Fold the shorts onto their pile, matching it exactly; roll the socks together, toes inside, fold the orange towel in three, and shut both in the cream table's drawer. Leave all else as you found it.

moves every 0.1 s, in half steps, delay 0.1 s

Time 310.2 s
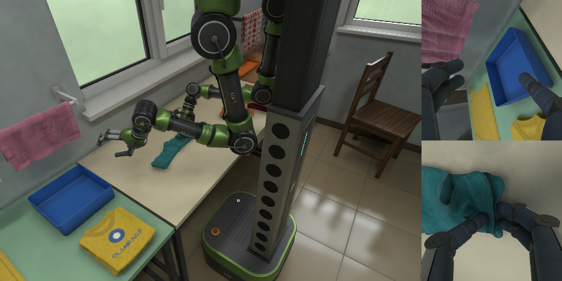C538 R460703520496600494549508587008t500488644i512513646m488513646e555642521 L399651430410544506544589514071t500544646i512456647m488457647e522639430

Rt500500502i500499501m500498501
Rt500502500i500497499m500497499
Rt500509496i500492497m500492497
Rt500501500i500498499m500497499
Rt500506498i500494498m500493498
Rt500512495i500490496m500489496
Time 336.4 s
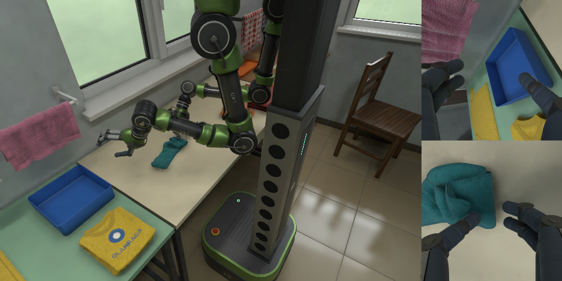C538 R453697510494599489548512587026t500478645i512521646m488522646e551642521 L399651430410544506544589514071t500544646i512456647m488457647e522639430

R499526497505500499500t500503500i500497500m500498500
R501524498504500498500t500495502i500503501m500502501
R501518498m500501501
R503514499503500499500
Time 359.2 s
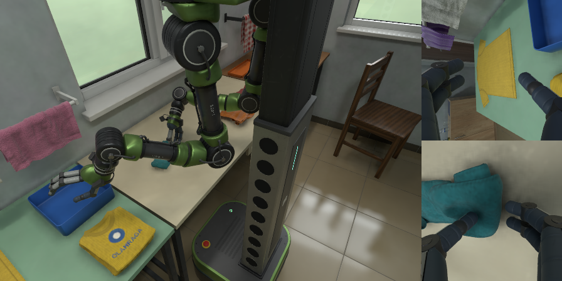C538 R445701497492597478534523591035t500473645i512525646m488526646e538642502 L385648372414544474536588530071t500544646i512456647m488457647e499641415

R501512498t500499500
hold
hold
hold
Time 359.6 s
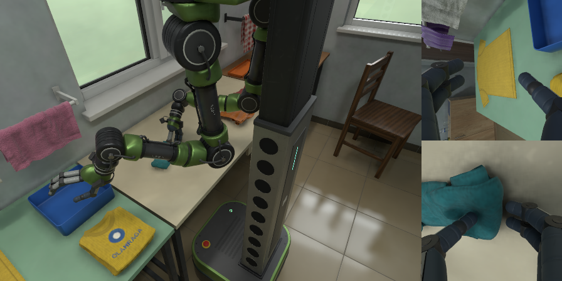C538 R445702497492597478534524591036t500473645i512526646m488526646e538642503 L385648372414544474536588530071t500544646i512456647m488457647e499641415

R501504498500500500500t500501500i500499500
R501504498497500501500t500506499i500495499m500495499
R499504497496500502500t500501500i500499500m500499500
R500502496496500502500t500508499i500493499m500494499
R500504496496500502500t500501501i500498501m500499501
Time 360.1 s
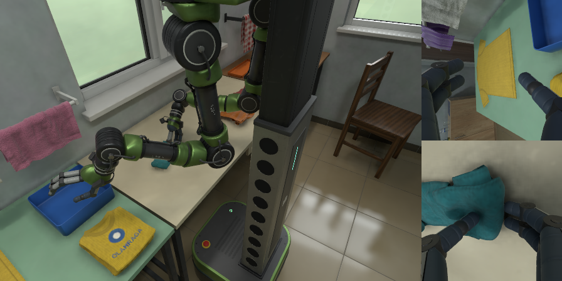C538 R444702496491597476534526590031t500475644i512524646m488523646e538642503 L385648372414544474536588530071t500544646i512456647m488457647e499641415

R500504496495502501500t500503501i500496501m500497501
R500504496495502501500t500503501m500497501
R500504496495500501500i500496500m500495500
R502504497495500501500t500504501
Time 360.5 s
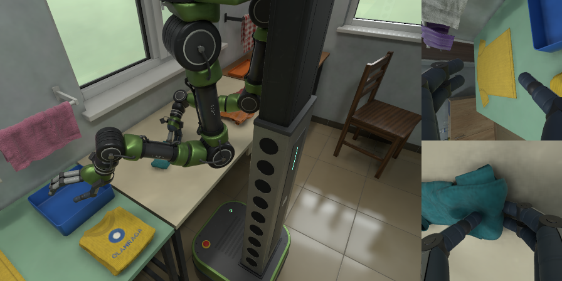C538 R444702496489595472534530589023t500479645i512520647m488520647e538642503 L385648372414544474536588530071t500544646i512456647m488457647e499641415

R501504498495500501500t500509497i500491497m500492497
R501504498495500501500t500519492i500483494m500485494
R500504496495500501500t500525487i500478491m500480491
R500504496494500503500t500522489m500483493
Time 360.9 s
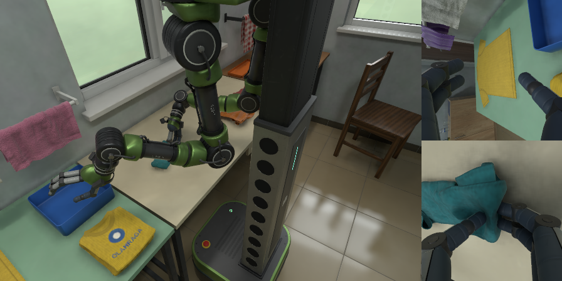C538 R444702495488594468533534588007t500487642i512510644m488511644e538642503 L385648372414544474536588530071t500544646i512456647m488457647e499641415

R502504497494500503500
R504504498495500501500
R504502498496500500500
R502502497497500501500
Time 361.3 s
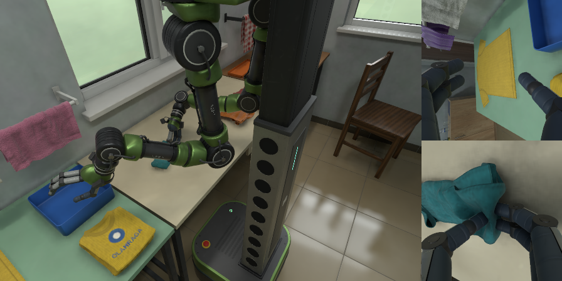C538 R444702494487593465533538587006t500487642i512510644m488510643e538642503 L385648372414544474536588530071t500544646i512456647m488457647e499641415

hold
hold
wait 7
R503498499501500498500
R502492497504500498500
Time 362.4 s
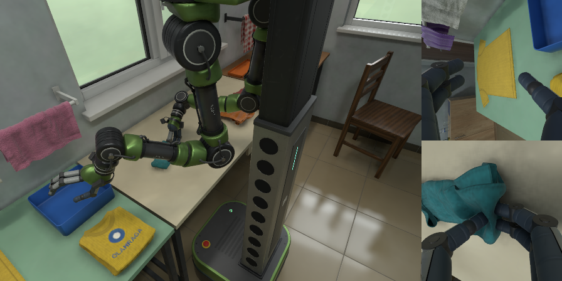C538 R443702494486592464532538586006t500487642i512510644m488510643e538642503 L385648372414544474536588530071t500544646i512456647m488457647e499641415

R501486494508500498500
R501482494511500497500
R501478491512498495500
R500476493515498495500
